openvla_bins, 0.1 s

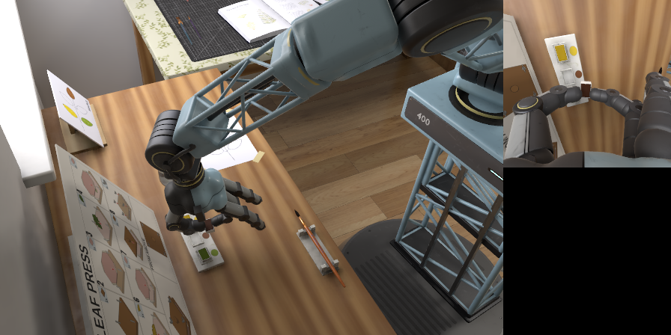R -87 120 1069, 15 59 80, 96 -27 2, 11, tips 0 -21 158, 30 108 170, 0 14 160, -30 100 174. Camera 910, 1 -70 -71

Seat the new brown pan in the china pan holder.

123 134 135 129 125 122 0 128 128 128 128 128 128 128 128 128 128 128 128
